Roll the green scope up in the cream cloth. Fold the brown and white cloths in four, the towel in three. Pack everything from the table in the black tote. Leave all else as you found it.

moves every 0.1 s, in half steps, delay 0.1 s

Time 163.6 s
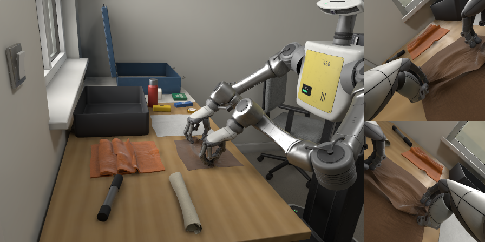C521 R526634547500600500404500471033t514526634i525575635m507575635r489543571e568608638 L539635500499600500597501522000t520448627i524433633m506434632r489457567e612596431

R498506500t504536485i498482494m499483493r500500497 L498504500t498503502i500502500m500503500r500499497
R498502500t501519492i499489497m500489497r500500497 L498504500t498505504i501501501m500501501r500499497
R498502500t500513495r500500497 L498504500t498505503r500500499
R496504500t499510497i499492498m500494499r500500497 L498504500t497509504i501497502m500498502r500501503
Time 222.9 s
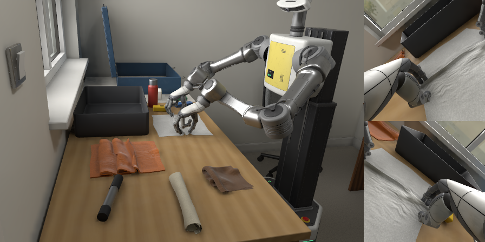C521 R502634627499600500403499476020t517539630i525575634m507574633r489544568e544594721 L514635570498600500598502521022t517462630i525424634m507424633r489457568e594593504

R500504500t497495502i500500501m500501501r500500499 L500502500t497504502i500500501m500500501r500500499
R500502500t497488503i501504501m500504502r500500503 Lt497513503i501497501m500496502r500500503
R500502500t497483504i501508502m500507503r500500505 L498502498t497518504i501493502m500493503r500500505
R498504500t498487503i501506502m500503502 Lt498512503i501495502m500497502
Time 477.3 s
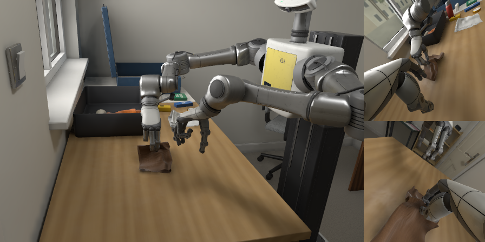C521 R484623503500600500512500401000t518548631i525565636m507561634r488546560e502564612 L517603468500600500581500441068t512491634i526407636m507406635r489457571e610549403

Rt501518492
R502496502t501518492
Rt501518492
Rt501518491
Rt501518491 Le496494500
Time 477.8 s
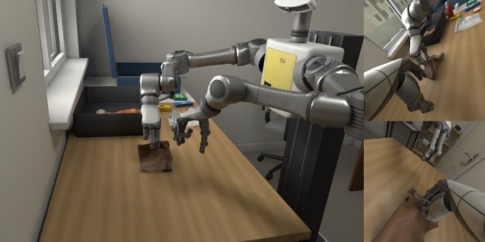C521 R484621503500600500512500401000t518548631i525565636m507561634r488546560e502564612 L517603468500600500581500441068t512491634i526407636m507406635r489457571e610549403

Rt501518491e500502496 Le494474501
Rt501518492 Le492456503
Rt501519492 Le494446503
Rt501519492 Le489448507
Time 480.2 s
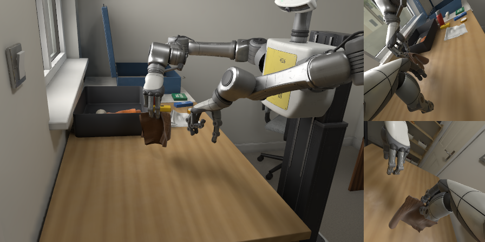C521 R484594514500600500485500401000t518548632i526564636m506560634r488546560e501547625 L528600484500600501577501436068t512491634i526407636m507406635r489457571e606520408

R504480557502524498500t502521490 L506498537e456446534
R504482557502522500500t502521490 L506500537500504500500e459464528
R504484557504522500500t502521490 L504500537500506500500e459476524
R504486557504522498500t502521490 L502498538500506500500e460484522
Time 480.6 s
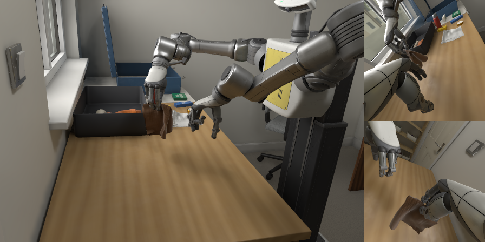C521 R485590525500600501468501405000t518548632i526564636m506560634r488546560e504545635 L529600492500600500575500433068t512491634i526407636m507406635r489457571e598508415

R504488557504522498500t502521490 L500498538500506500500e460490520
R504488559502522498500t502521490 L500500538e462494518
R504490559502522498500t502521490 L500500538500504500500e462500516
R502490559502522498500t502521490 L500498538500506500500
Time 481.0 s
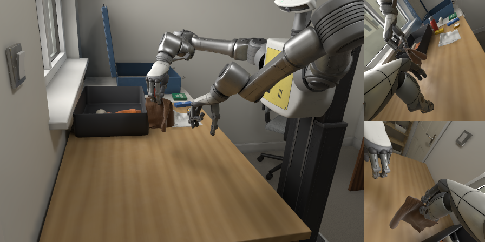C521 R485587537502600502453503412000t518548632i526564636m506560634r488546560e507542645 L528600500500600500572500431068t512491634i526407636m507406635r489457571e590505418

R500490558504524498500t502521490 L498498538500506500500
R500492558504526498500t502521490 L498498538500506500500
R500492556504526498500t502521490 L496498538
R498494556502526498500t502521490 L496498536502504500500
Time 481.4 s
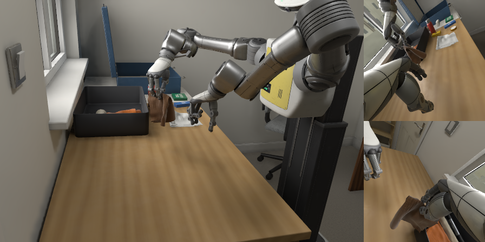C521 R485586549503600504438505421000t518548632i526564636m506560634r488546560e511540655 L528600507500600500569500428068t512491634i526407636m507406635r489457571e583505422

R498494556502528498500t502521490 L496500536502506500500
R498494556502528496500t502521490 L496498536500506500500
R499494554502528496500t502521490 L494498536500504500500
R497494552504528498500t502521490 L494498538500504502500
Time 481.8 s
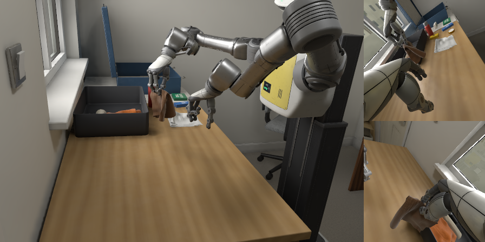C521 R484585560506600504424507435000t518548632i526564636m506560634r488546560e515538663 L526600515501600500567500425068t512491634i526407636m507406635r489457571e577506426

R497494550504528498500t502521490 L494500536500506502500
R497494550502526496500t502521490e520484524 L494498536
R497496550502526496500t502521490 L494498536502504500500
R495496550502528498500t502521490 L492498535502506500500
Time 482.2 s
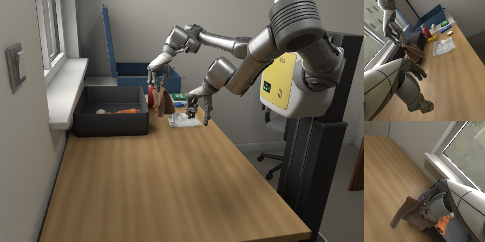C521 R483584571509600504413510451000t518548632i526564636m506560634r488546560e520536669 L525600522500600500564500423068t512491634i526407636m507406635r489457571e570506430

R495496546502528496500t502521490 L493500533500506500500
R495496546502528496500t502521490 L493498533500504500500
R496496540502524496500t502521490 L493498531500504500500
R497498534502520498500t502521490 L493498525e479496526
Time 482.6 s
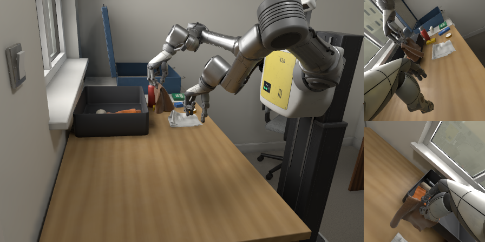C521 R482584581512599503405512470000t518548632i526564636m506560634r488546560e524534673 L523600529500600500561500421068t512491634i526407636m507406635r489457571e564506435

R496498524502516498500t502521490 L496498520500504502500e484496520
R498498516502512498500t502521490 L499498512e489498513
R499496506500506500500t502521490 L499498506
Rt502521490
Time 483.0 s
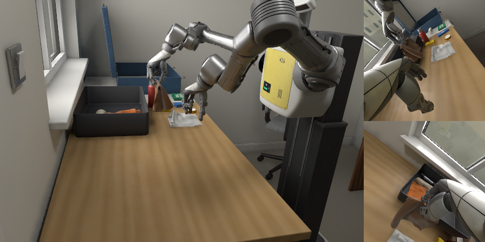C521 R481584586514599503403514480000t518548632i526564636m506559634r488546560e526533675 L521600533500600500560500420068t512491634i526407636m507406635r489457571e560505440

Rt502521490
Rt502521490
Rt502521490
Rt502521490
Rt502521490
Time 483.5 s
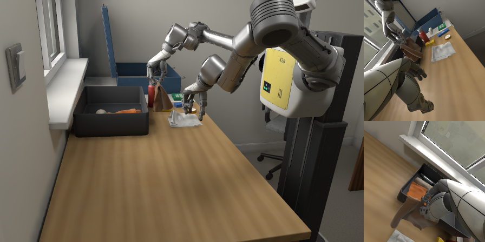C521 R481584586514599502403514480000t518548632i526564636m506559634r488546560e526533676 L521600533500600500560500420068t512491634i526407636m507406635r489457571e560505440

Rt502521490 L504500496
R502498496t502521490
Rt502521490
Rt502521490
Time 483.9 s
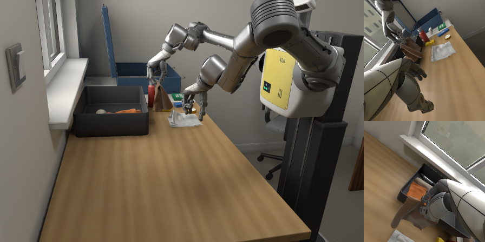C521 R481584585514599502403514480000t518548632i526564636m506559634r488546560e526533676 L521600533500600500560500420068t512491634i526407636m507406635r489457571e560506439

Rt502521490
R504498500t502521490
Rt502521490
Rt502521490
Rt502521490
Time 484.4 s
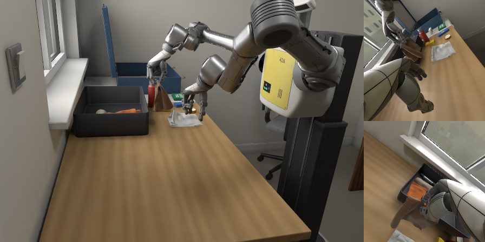C521 R481584585514599502403514480000t518548632i526564636m506559634r488546560e526533676 L521600533500600500560500420068t512491634i526407636m507406635r489457571e560506439

Rt502521490
Rt502521490
Rt502521490
Rt502521490
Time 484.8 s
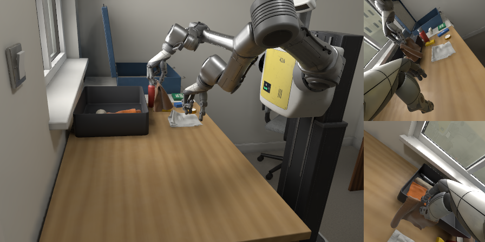C521 R481584585514599502403514480000t518548632i526564636m506559634r488546560e526533676 L521600533500600500560500420068t512491634i526407636m507406635r489457571e560506439

R496498498t502521490
R486502497t502521490
R478504496502502498500t502521490
R472508495t502521490
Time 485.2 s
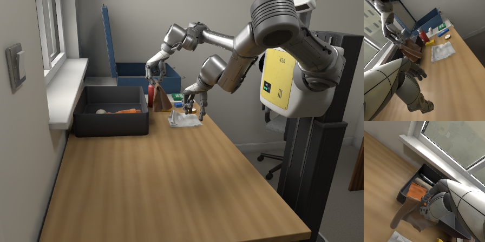C521 R479584585514599503403514480000t518548632i526564636m506559634r488546560e525533675 L521600533500600500560500420068t512491634i526407636m507406635r489457571e560506439

R468510495500500498500t502521490
R468512495500500498500t502521490
R468512495500500496500t502521490
R469512493t502521490
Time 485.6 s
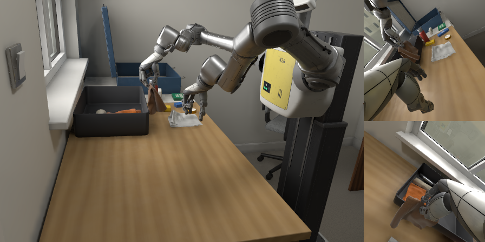C521 R472587584516599503403517481000t518548632i526564636m506559634r488546560e523535672 L521600533500600500560500420068t512491634i526407636m507406635r489457571e560506439

R469514493500500498500t502521490
R471516493502500496500t502521490
R470518495t502521490e482508476
R470518495500500496500t502521490
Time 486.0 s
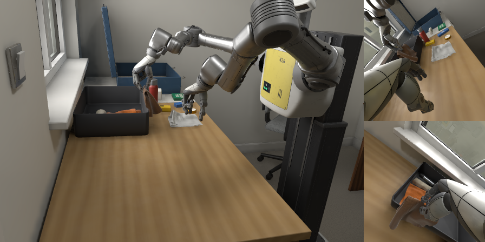C521 R465590583520598504404520481000t518548632i526564636m506559634r488546560e519538668 L521600533500600500560500420068t512491634i526407636m507406635r489457571e560506439

R472520495500500496500t502521490
R472522495500500496500t502521490
R474524495502500496500t502521490
R474524495502502496500t502521490
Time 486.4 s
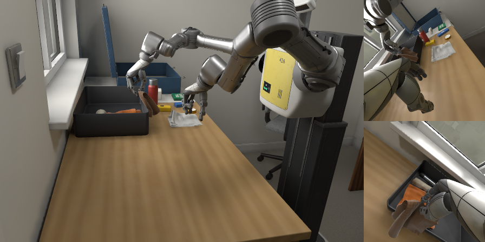C521 R459595582523597505405523480000t518548632i526564636m506559634r488546560e516540664 L521600533500600500560500420068t512491634i526407636m507406635r489457571e560505440

R477526494500500496500t502521490
R479528494501500494500t502521490
R480530496501500494500t502521490
R480530496501500494500t502521490
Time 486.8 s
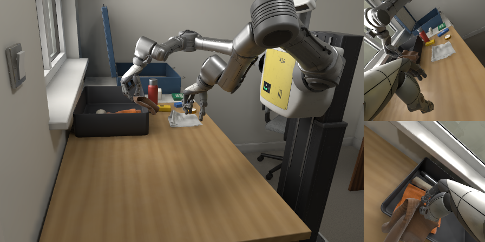C521 R454601581527596506406528481000t518548632i526564636m506559634r488546560e513543660 L521600533500600500560500420068t512491634i526407636m507406635r489457571e560505439

R480530496503500494500t502521490
R482528496503500494500t502521490
R482528494501500492500t502521490
R480530494501500492500t502521490
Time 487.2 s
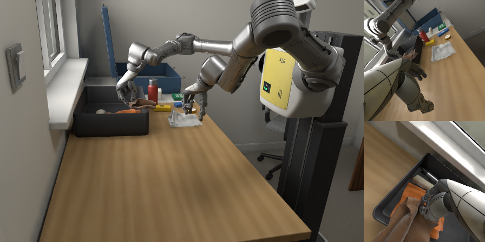C521 R450608580532594507407533481000t518548632i526564636m506559634r488546560e511546655 L521600533500600500560500420068t512491634i526407636m507406635r489457571e560505440

R480530496503500492500t502521490
R480530496503500492500t502521490
R480528494501500492500t502521490
R478528496501500492500t502521490
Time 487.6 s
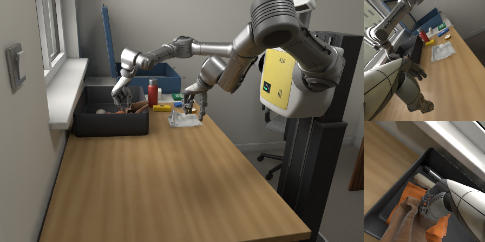C521 R445614580539592508410540482000t518548632i526564636m506559634r488546560e508550649 L521600533500600500560500420068t512491634i526407636m507406635r489457571e560505440

R476528496503500492500t502521490e486514456
R477526494503500494500t502521490e483510452
R475524493503500494500t502521490
R474524495503500494500t502521490
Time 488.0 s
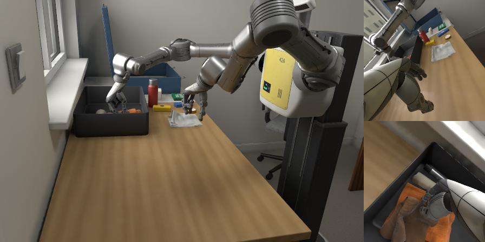C521 R440620578544589509413545482000t518547632i526564636m506559634r488546560e505552641 L521600533500600500560500420068t512491634i526407636m507406635r489457571e560505439

R475518493501500494500t502521490
R479514494500500496500t502521490
R484510496500500496500t502521490
R490506497t502521490
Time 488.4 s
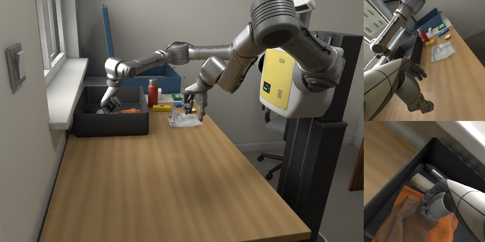C521 R435625578548587510415549482000t518547632i526564636m506559634r488546560e503555632 L521600533500600500560500420068t512491634i526407636m507406635r489457571e560505440

R494502497t502521490
R500500500t502521490
Rt502521490
Rt502521490
